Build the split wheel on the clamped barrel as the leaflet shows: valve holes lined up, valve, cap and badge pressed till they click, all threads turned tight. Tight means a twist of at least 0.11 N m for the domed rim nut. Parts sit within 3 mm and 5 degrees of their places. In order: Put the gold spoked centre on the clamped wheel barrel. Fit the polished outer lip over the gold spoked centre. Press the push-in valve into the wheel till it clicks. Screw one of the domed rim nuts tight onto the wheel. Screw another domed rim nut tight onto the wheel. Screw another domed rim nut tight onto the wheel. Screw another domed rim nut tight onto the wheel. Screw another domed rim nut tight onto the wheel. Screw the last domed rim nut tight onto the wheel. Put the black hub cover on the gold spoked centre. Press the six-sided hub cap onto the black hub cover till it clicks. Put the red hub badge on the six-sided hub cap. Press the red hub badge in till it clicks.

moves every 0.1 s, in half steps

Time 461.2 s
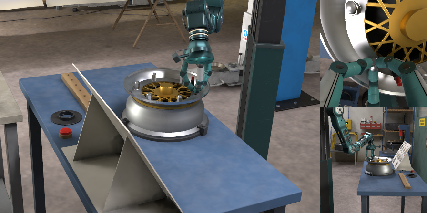C526 R534672641501600500492500600008t500489651i511506651m489506652e549638717

R501496502499534502500
hold
R501496502500504500500
R501500502500500500500
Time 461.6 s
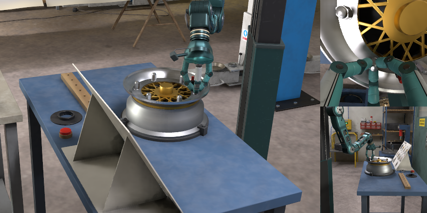C526 R534672641500600500501500600008t500489651i511506651m489507652e550638718

hold
R501498502
Ri464480467m537480466
hold
Rt500521487i472485479m528485478
Rt500506497i491495496m509495496
Rt500499500i501500500m499500500
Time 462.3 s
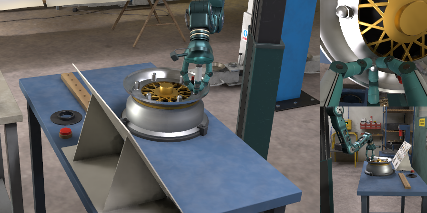C526 R534672641500600500500500600009t500488651i511507652m488507652e550638718

Rt500499500
Rt500499499i501501499m499501499
Rt500499499i501501499m499501499
Rt500495500i504502500m495503500
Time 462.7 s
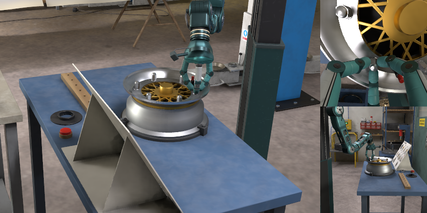C526 R534672641500600500501500600015t500485651i514508652m486508652e550638718

Rt500493500i505503500
Rt500495501i504502501
hold
hold
R500498500
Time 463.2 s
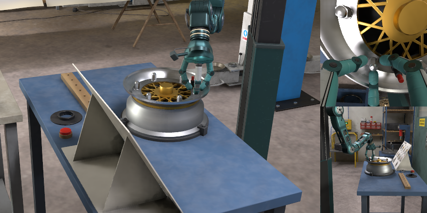C526 R534671641500600500501500600025t500479652i518511652m483510652e550638718

R500490500
R500468500
R495446510496498501500t500496500i503502500m496502500
R478442540490496503500t500490500i508505500m492505500
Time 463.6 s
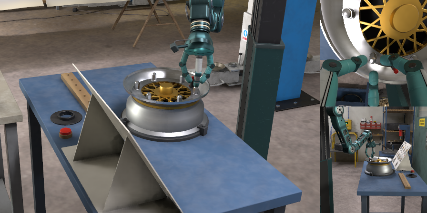C526 R534664642499600498500502600029t500477652i520511652m480511652e549638717

R463454571485494505500t500486500i512507500m487507500
R452472591478490509500t500483500i515509500m485509500
R448488601475484514500
R449500605478480519500
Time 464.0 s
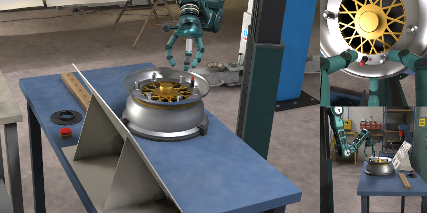C526 R523659660493598481491518598064t500459652i535520653m465520652e550643733

R453504603481478522500
R457506600486478525500
R458506598491478526500
R458506600497480524500
